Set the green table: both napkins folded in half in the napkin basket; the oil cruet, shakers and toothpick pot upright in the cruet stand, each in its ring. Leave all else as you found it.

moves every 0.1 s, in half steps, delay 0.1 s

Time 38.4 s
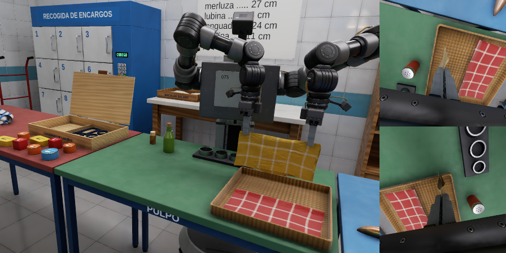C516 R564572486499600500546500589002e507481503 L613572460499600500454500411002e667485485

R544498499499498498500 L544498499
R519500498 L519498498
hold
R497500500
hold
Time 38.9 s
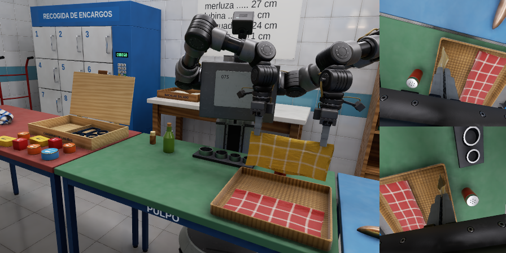C516 R569572485500600500546500589002e512482503 L619571460500600500454500411002e671486488

hold
hold
R498500501
hold
hold
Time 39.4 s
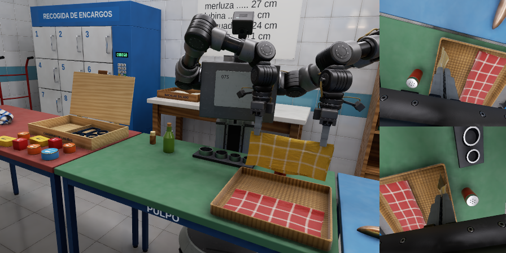C516 R569572486500600500546500589002e512482503 L619571460500600500454500411002e671486488

hold
hold
hold
R498498501
hold
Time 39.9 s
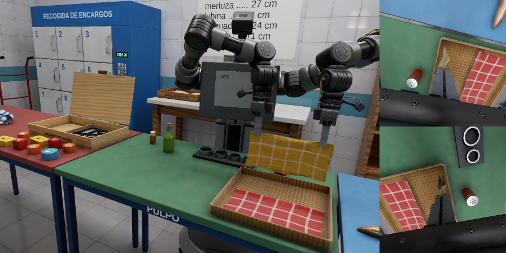C516 R569572486500600500546500589002e512482503 L619571460500600500454500411002e671486488

hold
hold
hold
hold
hold
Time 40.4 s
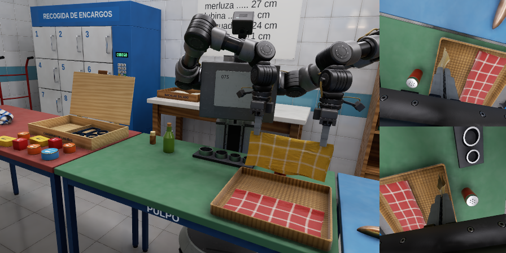C516 R569571486500600500546500589002e512482503 L619571460500600500454500411002e671486487

hold
hold
hold
R500512500 L500512500
R499526498 L500524500
R495544494 L496542495
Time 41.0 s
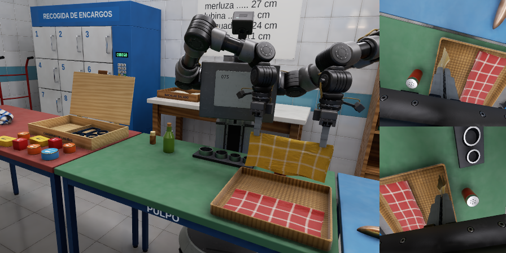C516 R569574486500600500546500589002e512484502 L619574460500600500454500411002e671487487

R492554486502500499500 L492554486502500499500
R486558475504500499500 L488560474503500498500
R479556463506500498500 L482558463505500496500
R476554455505500496500e487538483 L477554457505500496500e449528463
R475552454505500496500 L475552454506500498500e443528465
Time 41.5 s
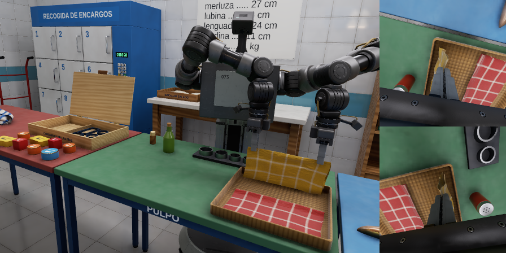C516 R566589478502600504546496589002e510494497 L615589452502600504454504411002e663496478

R475550454505500496500 L475550454506500498500
R475552454508502497500 L475552454505500496500
R474554449508502497500 L475554451505500496500
R475552451506500495500 L475554451505500496500
R475548454505500496500 L476550455505500496500
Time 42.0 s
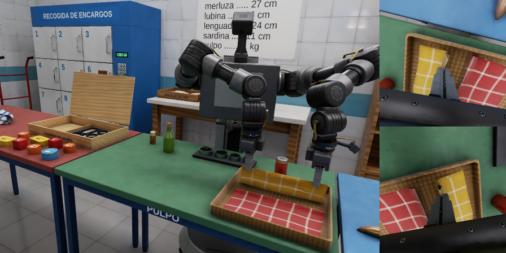C516 R559603466505599510546489588002e509506492 L609603440505599510454511412002e647505470

R476546458503500498500 L477546457505500496500
R480540465 L481538462e451550482
R484532469 L484532469e463540488
R490522477500500500500 L491524479500500500500e475524494
R493514488500500500518e503522498 L493514488500500500518e482514496
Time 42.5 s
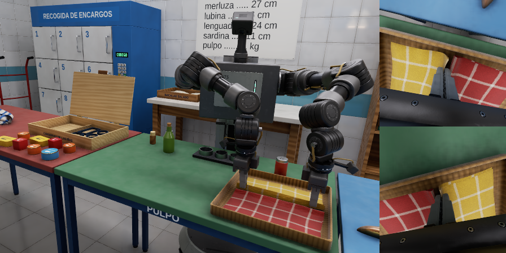C516 R554612456506599512545486588002e511515491 L604612431506599513454514412002e635516466

R496506495500500500500e500518497
Re499508498 L499500498
hold
hold
hold
hold
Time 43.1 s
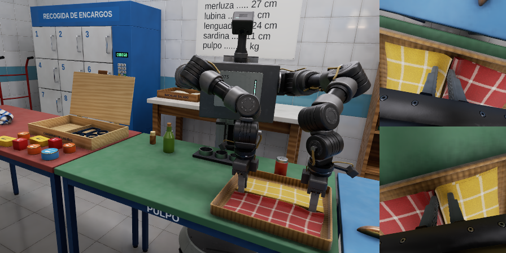C516 R554613456506599512545486588020e510518490 L604613430506599513455514412020e633517465

R495490494500500500509 L496490495500500500509
R493480488500500500518 L493480488500500500518
R491462482 L490464480
R489448483498500501522 L490448480498500501513
R494432495495500504500 L498432494494500502500
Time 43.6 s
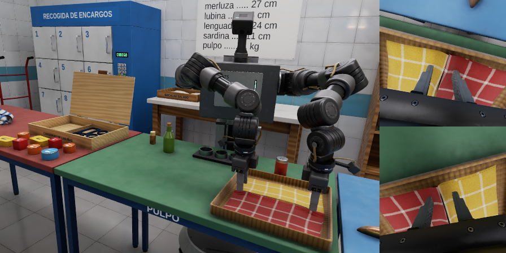C516 R552606452506599512545487588047e511513491 L602606426506599512455514412046e630513466

R502422516492500503509 L511420511492500503509
R511414534491500505500e479424519 L524412527491500505500
R515410546489500506504 L528410539489500506504
R517412548489500506500 L529412541489500506500
R516420543491500505500 L526420538492500506500
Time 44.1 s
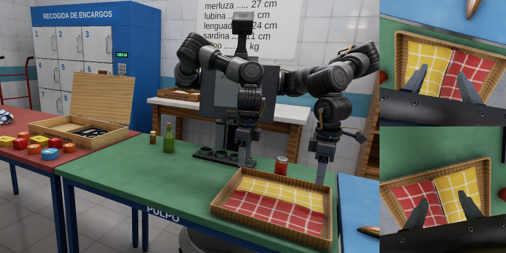C516 R555584461502600503546496589060e506495496 L607584433502600503454504411060e648497472

R510440533495500504500 L519440528495500504500e546458530
R506462521497500502500 L513462517497500502500
R502484509 L506482508
hold
R500500500
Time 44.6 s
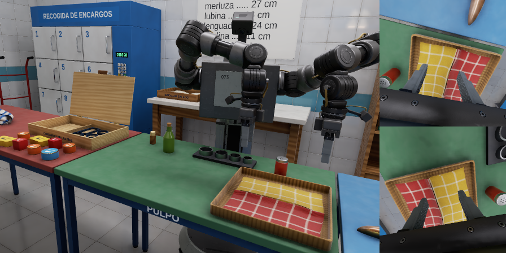C516 R556575465500600499546500589060e505488499 L610575438500600500454500411060e655491477

hold
hold
B500500495
B500500485
B500500473
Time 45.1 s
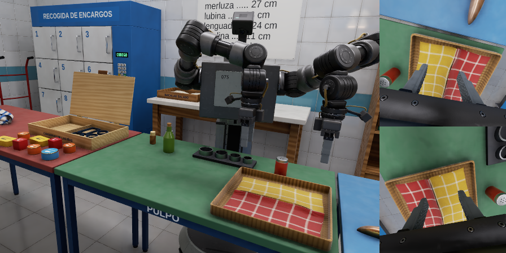C516 R554575466500600500547500588060e504488500 L608575437500600500453500412060e653491476

R496502501 L494500499 B500500463
B500500454
R496500501 B500500444
B500500437
B500500431
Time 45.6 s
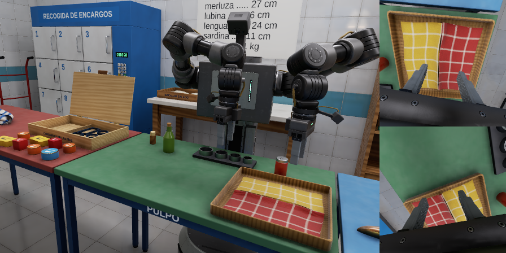C516 R531575470500600500563500578060e489488513 L579575432500600500437500422060e631491462

L496500501 B500500426
B500500423
B500500422
R500498503 L501498502 B500500420
B500500422
